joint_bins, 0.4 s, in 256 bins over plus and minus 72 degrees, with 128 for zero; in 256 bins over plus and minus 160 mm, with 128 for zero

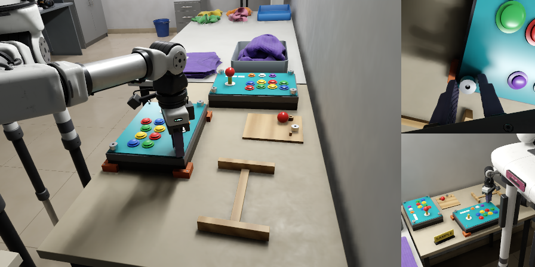R joints 59 95 -94 132 -89 84 -143, 597 40 70, 0 -1 -100, -58 82 -1, 28. Torso joints 603. Base. Camera 881 -501 480, -32 79 -52, 94 34 -7

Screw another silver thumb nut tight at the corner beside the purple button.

128 128 128 128 128 127 91 66 128 128 128 128
